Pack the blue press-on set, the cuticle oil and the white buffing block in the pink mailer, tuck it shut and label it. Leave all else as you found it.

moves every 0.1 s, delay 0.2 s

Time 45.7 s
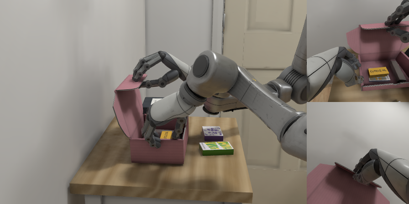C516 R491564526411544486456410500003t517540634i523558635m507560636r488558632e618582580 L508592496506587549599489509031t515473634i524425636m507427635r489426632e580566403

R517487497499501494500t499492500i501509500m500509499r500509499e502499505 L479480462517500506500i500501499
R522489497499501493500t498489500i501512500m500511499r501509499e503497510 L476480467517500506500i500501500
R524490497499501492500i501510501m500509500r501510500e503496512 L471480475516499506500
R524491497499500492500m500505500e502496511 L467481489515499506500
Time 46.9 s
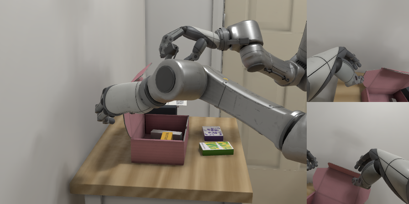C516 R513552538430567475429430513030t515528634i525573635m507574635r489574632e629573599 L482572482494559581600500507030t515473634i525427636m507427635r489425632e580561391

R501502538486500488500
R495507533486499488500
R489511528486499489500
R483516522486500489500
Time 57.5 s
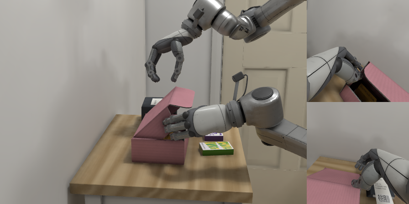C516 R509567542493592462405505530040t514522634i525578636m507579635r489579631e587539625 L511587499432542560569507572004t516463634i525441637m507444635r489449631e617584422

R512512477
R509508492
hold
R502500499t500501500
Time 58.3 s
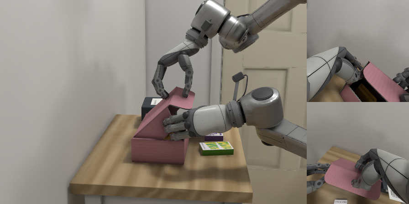C516 R515574525504595469403511521040t514523634i525578636m507579635r489579631e576544614 L511588499432542560569507572004t516463634i525440636m507444635r489449631e617585422

L500500499498501498500t500501500i500501500m500501500
L500500499497500497500i500499500m500499500r500499500
Rt500501501 L501499499497500496500
L501499499497500496500t500500499i500498500m500498500r500498500
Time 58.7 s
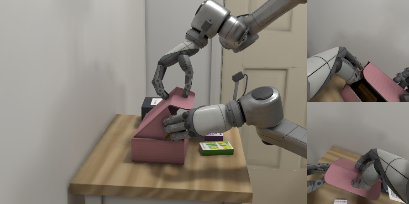C516 R515574525504595469403511521040t514523634i525578636m507579635r489579631e576544614 L511588499433543560569507572005t516464634i526440636m507444635r489449631e617585421

L500499499497500497500t500501500m500498500r500498500
R501499499t500501500 L500499499497500497500t499504500i499495500m500494500r500494500
L501498499497500497500t499508500i499491499m500488500r500488500e493498501
L505498497497499497500t498511500i499489499m500486500r500484501
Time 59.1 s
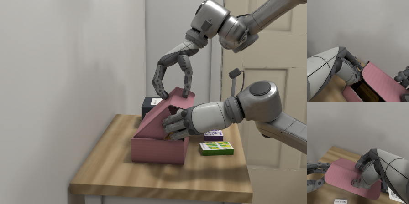C516 R515574525504595469403511521039t514523635i525578636m507579635r489579631e576545614 L511588499435549558569506572009t516466634i526438637m507443635r489447631e616585423

Rt500500499 L513498494t499507500m500489500r500489500
L517498490499502500500t500502500r500489500
L515497485499506500500t500498500
L506498483499511498500t500497500e497494464
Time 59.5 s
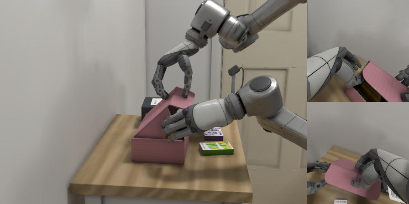C516 R515574525504595469403511521039t514523635i525578636m507579635r489579631e576544614 L513588497437554556569506572031t514475634i525428636m507428635r489432631e616584423

L497499483497515497500e483488457
L490499487494517495500e471484458
L488500493492517493500e463482466
L487500499491516492500e458480473
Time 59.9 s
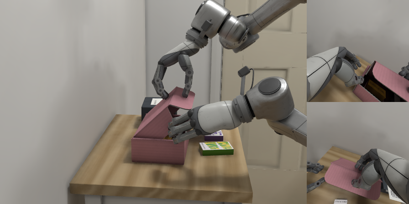C516 R515574525504595469403511521039t514523634i525578636m507579635r489580631e576544614 L517587492447557563579506561030t515473634i525426636m507426635r489426631e616582409

L487500502490515492500e455477479
L488500504490515492500
L488500504490515491500
L488500505490514491500
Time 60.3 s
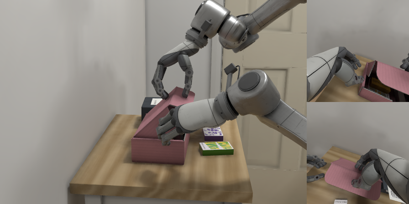C516 R515574525504595469403511521039t514523634i525578636m507579635r489579631e576544614 L512588491469569565591504541030t515473634i525426636m507426635r489426631e600574397

Rt500500501 L487501506489514491500
L489503509489515491500
L490504513490515491500
L493503513492511494500e466476507
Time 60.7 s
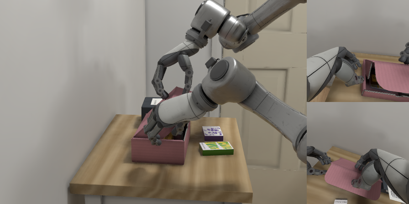C516 R515574525504595469403511521039t514523634i525578636m507579635r489579631e576544614 L507590493491581558598496520030t515473634i525426636m507426635r489426631e581563394

L498501507496506497500e481487505
hold
Rt500500499
hold
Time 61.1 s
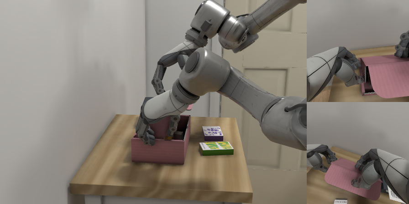C516 R515574525504595469403511521040t514523635i525578636m507579635r489579631e576544614 L504592497507587548599488506030t515473634i525426636m507426635r489426631e568554396

hold
hold
L500500501
hold
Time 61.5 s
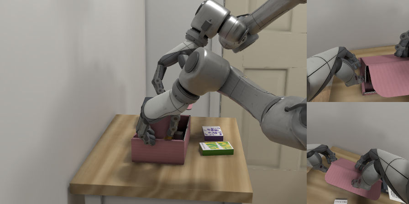C516 R515574525504595469403511521040t514522634i525578636m507579635r489580631e576544614 L505592497508587548599488505030t515473634i525426636m507426635r489426631e568554395

hold
Lt500499500
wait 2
L501504499
R501500500500500501500 L502508499
R502503500501502507500 L502509500
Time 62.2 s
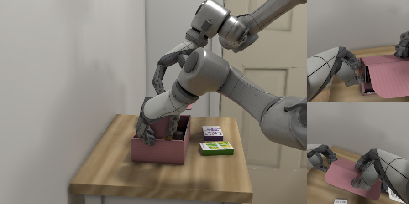C516 R515574525504595469403511521040t514522634i525578636m507579635r489580631e576544614 L504592497508587549599488505030t515473634i525426636m507426635r489426631e568554396

R503507500502503514500 L501507500
R503510499502502517500t500501501 L502507500
R501512499502501517500
R497513500502500513500 Li500499500
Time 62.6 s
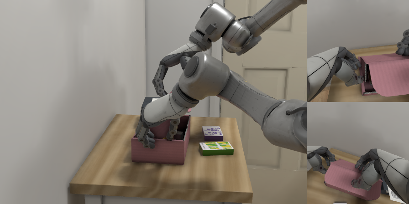C516 R515575526494595470403501523040t514522634i525578636m507579635r489579631e579548613 L504594497507587549599489505029t515472634i525427635m507426635r489426631e570555396

R495514500501500509500t500502500
R495514500501501507500e509506500 Lt500501500
R498514500501501508500e512507499
R502515499502500512500t501505499e519512498
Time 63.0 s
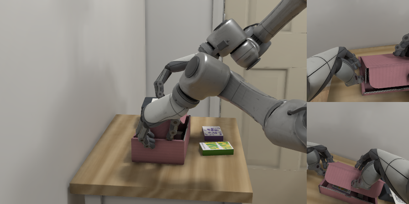C516 R513579526476593473404483524042t514520635i525578636m507579635r489579631e586553612 L505594497507587549599489505029t515472634i525426635m507426635r489426631e570555396

R506515499502500515500t501506499e524515497 Li500499501
R509515499503500516500t501506499
R509515499502500516500t501506499
R510515499502500517500
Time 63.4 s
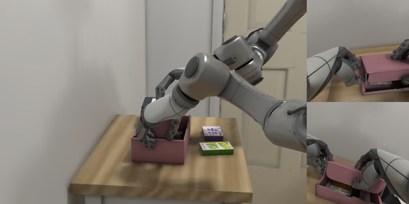C516 R514584525462589475408468523042t514521634i525578636m507579635r489580631e593557612 L504594497507587549599489505029t515472634i525427635m507426635r489426631e570555396

R512513498502500515500t501505500m499499500
R515509497501500507500t501505500r500497500 Li499498501
R517505497499500497500r500496499 Li499497501
R515506498498500489500m500495499r500494499e501499502
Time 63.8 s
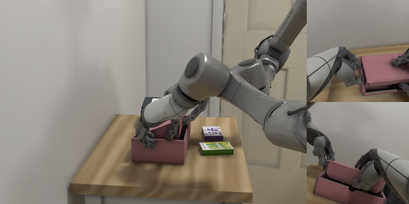C516 R517589525443579478418447522040t514523634i525578636m507581636r489582632e604563610 L504594497507587549599489505029t515473634i525427635m507426635r489426631e570555396

R512510498498500486500t500501500r500493499e497498502
R508514498498500490500t499497500m500495499e499500500
R505515499t499496500m500497499r499494499 Li500496501
R503511500m500499499
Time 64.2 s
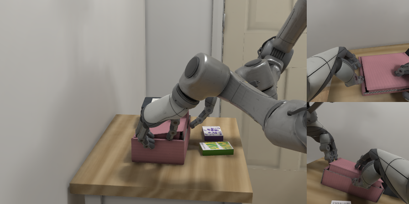C516 R523592524451584477413456522035t515527634i525578636m506579636r489581632e606563610 L504594497507587549599489505030t515473634i524427635m507426635r489426631e570555396

Rm500502500
hold
hold
R504491504t500503500i500495499m500497500r500495500 L501493502496505500500i501496501
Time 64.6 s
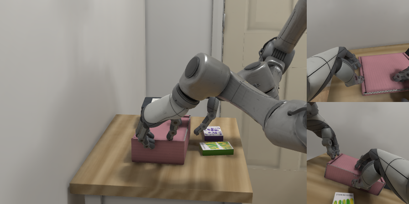C516 R525596524454586476412459523038t514523634i525578636m506577635r489580631e607564610 L504594497507587549599489505029t515472634i524427635m507426635r489426631e570555396

R507481509500500500500t501505500m500496500 L500481503494510501500
R512476520502500503500i500495500m500496500r500496500e508485519 L498476504492514502500
R517480531504501506500t500501500i500501500m500501500e516478527 L498481503492515503500i500502499
R518489540507501509500t500504499i500498500m500499500e524474530 L498487503492516503500
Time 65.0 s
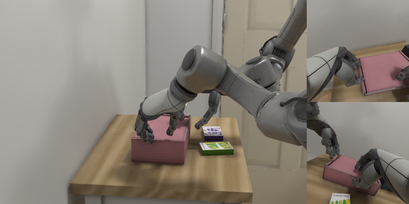C516 R526592526454586477412459522032t515526634i525574635m506575635r489575631e608563612 L504590498510590543599490497032t515473634i525423636m507426635r489426631e566552396

R515499544509501511500t500500501i500499500e526473529 L499490503491516503500i500503499
R513505546510502512500t500501500i500499500m501500500e525473526 L498491503491516503500i500501500
R512505547510502513500t500504500i500498500m500499500e522472523 L498492504492516503500
R512505547511502513500t500501500i500501500m500501500e519473520 L498492504492516503500
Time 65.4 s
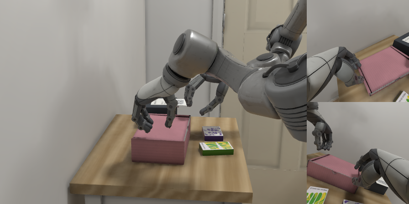C516 R533588544443581486418445519028t515529634i525573635m506574635r488573631e617552624 L503585499514595529597493475030t515473634i525426635m507426635r489426631e557541396

R512506546511501513500i500500501m500498500e516474517 L499493503491516503500
R512506545510501512500t500498500i500501500e514476515 L498493503491516503500
R509506543509502511500e509481511 L499493503492515503500
R499509532507502509500 L500495501496510502500
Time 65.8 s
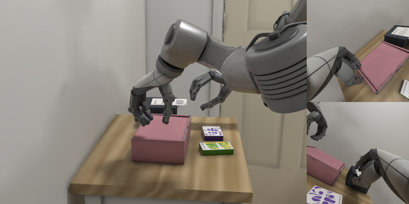C516 R537590564428570499431429510027t515530634i525573636m507574635r488573631e626541633 L502583500515598513588492454030t515473634i525426636m507426635r489426631e550531398

R489511519505501505500
R489508507
L501499499500500500500
hold
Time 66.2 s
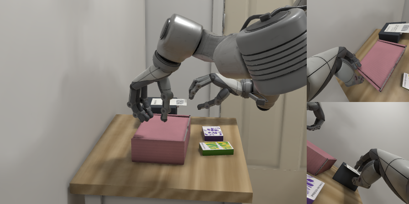C516 R535594577421562506439421505027t515529634i525573635m507573635r488573631e627536635 L502581500514599506583492444030t515473634i525426636m507426635r489426631e546526399

hold
R501499500
hold
R497499499t500503500i500497500m500497500r500497500 L500500499t501496500i500504500m499504500r500503500
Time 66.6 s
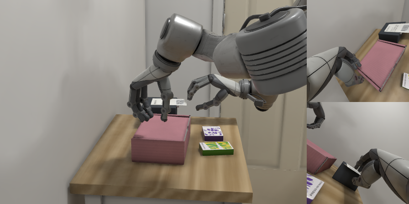C516 R535594577422562506438421505027t515529634i525573635m507573635r488573631e627537635 L502581501514599505582492444030t515473634i525426636m507426635r489426631e546525399

R491499500500500501500t501504500i500496500m500496500r500496500 Lt501495500i500506500m499505500r500504500
R487499500t501504500i500496500m500496500r500496500 Lt501495500m500505500r500504500
R486499500t501504500i500496500m500496500r500496500 Lt501496500i500506500m500505500r500504500
R486499500i500496500m500496500r500496500 Lt501496500i500506500m500505500r500504500
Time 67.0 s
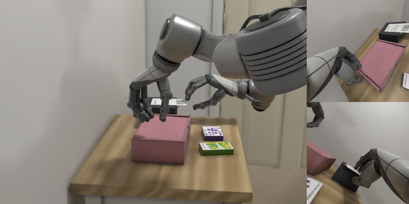C516 R532594577421561506439421505022t515532634i525570635m507570635r488570631e626537635 L501581500514599505583492444022t515469634i525430636m506430635r489429631e546526399

R486498501t500503500i500496500m500496500r500496500 Lt501496500i500506500m500505500r500504500
R489498501t500503500i500496500m500495500r500496500 Lt501496500i500506500m500505500r500504500
R495499500t500503500i500496500m500495500r500496500 Lt501496500i500506500m500505500r500504500
Rt501503500i500495500m500495500r500496500 Lt501496500i500506500m500505500r500504500
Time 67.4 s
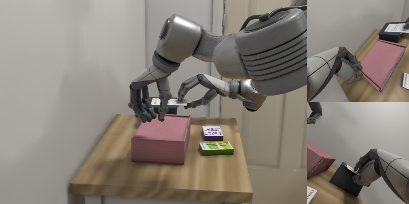C516 R525594578421561506439421505013t516535634i525565635m507565635r488565631e623538634 L501581501514599505583492444011t516464634i525437636m506436635r489433631e546526399

Rt501503500i500495500m500498500r500495500 Lt501496501i499505500m500505500r500504500
Rt501504500i500495500m499500500r500495500 Lt501496500m500505499r500504500
Ri500500499m500500499r500495500 L501499499t501495500m500504500r500504500
Rt501505500i500500499r500496500 Lt500498499i500502499m500501500r500505500
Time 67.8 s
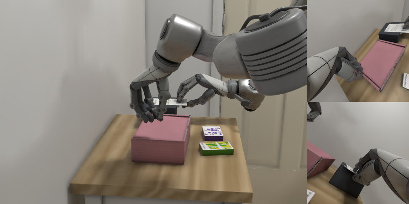C516 R525594578421561506439421505007t516538634i525561636m507562636r488560631e622538634 L502581501514599505583492444000t517460635i525444636m506442636r489438631e546526399

Rt500504499i499495499m500498500r500496500 Lt501494498i500504498m500501499r500505500
Rt501508497i499492498m500497499r500498499 Lt501488496i499507497m500503498r500503500
Rt501507497r500497499 Lt502483494i498510496m500504498
Rt501508497i499494498m500497499 Lt501492497i499505498m500502499
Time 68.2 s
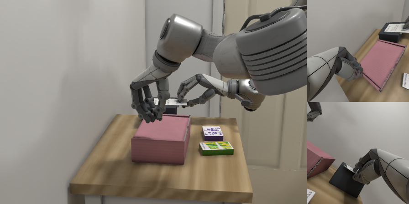C516 R525594578421561507439421505006t517539635i525560636m507561635r488557632e622538634 L502581501514599505583492444000t517456634i525445635m506445635r489444631e546526399

Rt500507498 Lt500499499i499503499m500500501
Rt500507499 Li499502499
R501500499t500506498
R503497499t500507498i499494498r501497499
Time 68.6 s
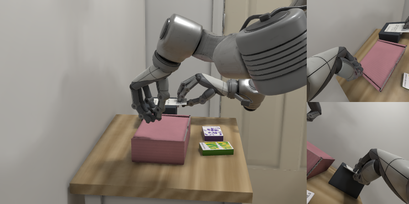C516 R525594578421561507439421505003t517540634i525559636m507560635r488557632e622538634 L502581500514599505583492444000t518455634i525445635m507446635r489445631e546526399

R504495499t500508498i499493498m500497499
R505494498t500507498i498492498r500496498
R506492498t500508498i498492497m500497499r500495498
R507488498t500509497i498491497m499497499e499491505
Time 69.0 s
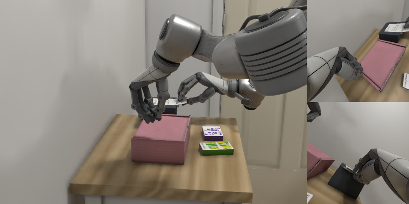C516 R525593578421561506439421505000t517543634i525558636m507559635r489556632e622538634 L501581501514599505583492444000t518456633i525445635m507446635r489445631e546526399

R506480499t500511496m499497499r500497499
R501470499t500512495m500496498 Li499503499
R499463498t500513495i499492497m500496498
R498461497t500513495
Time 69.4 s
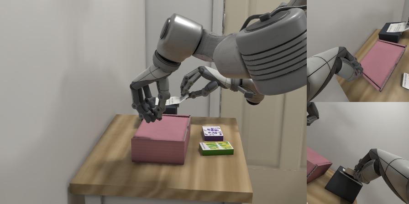C516 R527586578421561506439421505000t518544633i525555635m506558635r489552630e623534636 L502581501514599505583492444000t518456633i525445635m507446635r489445631e546525399

R495466487t499513495e492493503
R491476471500501500500t499513495e485517491
R488487458500502500500t499513495e481539480
R486496451500502501500t499513495e478551470
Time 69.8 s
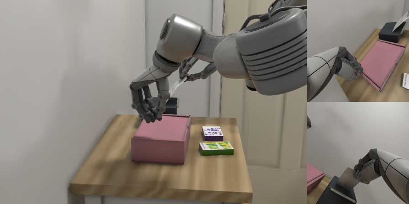C516 R525572574422562507439421505000t518544633i525555635m506558634r489552630e622527639 L502581501514599505583492444000t518456633i525445635m507446635r489445631e546526399

R486500449500502501500t499513495e476553463
R486501449500502500500t499513495e474549458
R486501449500502500500t499513495e473545455
R486502448500502500500t498512496e473540452
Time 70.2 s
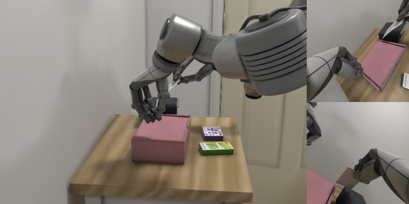C516 R518571554422562509439421507000t518544633i525555635m506558634r489552630e613546628 L501581501514599505583492444000t518456633i525445635m507446635r489445631e546526399

R486502449500502500500t498512496e473535451
R486502449500502500500t498513496e473530450
R490501460t498513495m500495498
R496500479t498513495
